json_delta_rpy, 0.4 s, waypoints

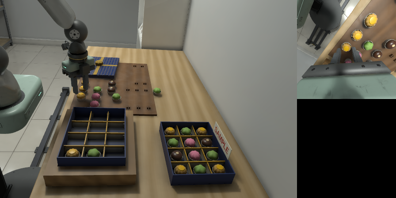R 334 18 61, 0 1 -100, 70 71 0, 35. Base. Camera 491 -796 528, 12 84 -52, 99 -8 8

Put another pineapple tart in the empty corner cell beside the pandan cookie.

{"arm": {"position": {"x": -0.4, "y": -0.2, "z": -22.9}, "rotation": {"roll": 0.1, "pitch": 0.0, "yaw": 0.0}, "grip": 0.41}, "base": {"forward": 0.0, "left": 0.1, "turn_left": 0.0}}
